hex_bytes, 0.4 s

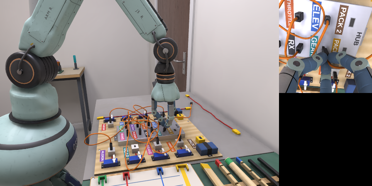R 79 304 581, 0 100 0, 97 0 -22, 1, tips 0 -5 147, 8 9 147, -8 6 147. Base. Camera 367, -1 31 95, 100 4 0

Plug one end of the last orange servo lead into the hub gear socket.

80D7997FD801801704FCB8007BA80D7FF7D88038037EA7FC800800800
